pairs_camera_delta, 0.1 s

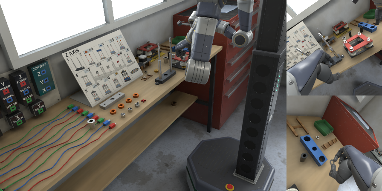R 348 -347 1736, 8 85 52, 29 -52 80, 4, tips 18 33 106, 19 58 108, 7 44 67, -10 42 59, -22 41 54. L 233 -206 1407, 20 76 61, 76 28 -59, 18, tips 15 -24 124, 15 -70 126, 6 -44 74, -10 -40 66, -21 -39 59. Base. Camera 698, -8 -85 -51

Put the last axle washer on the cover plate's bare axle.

R: position x=-11 y=+16 z=-47 rotation rx=-0.9 ry=-4.5 rz=-3.0 grip=-4 thumb thumb_x=+0 thumb_y=+3 thumb_z=-2 index index_x=+1 index_y=-4 index_z=-2 middle middle_x=+0 middle_y=+0 middle_z=-2 ring ring_x=+0 ring_y=+1 ring_z=-2 little little_x=+0 little_y=+0 little_z=-1 | L: position x=+0 y=+0 z=+0 grip=-1 thumb thumb_x=+0 thumb_y=+0 thumb_z=+0 index index_x=+0 index_y=+0 index_z=+0 middle middle_x=+0 middle_y=+0 middle_z=+0 ring ring_x=+0 ring_y=+0 ring_z=+0 little little_x=+0 little_y=+0 little_z=+0 | base forward=+0 left=+0 turn_left=+0.0
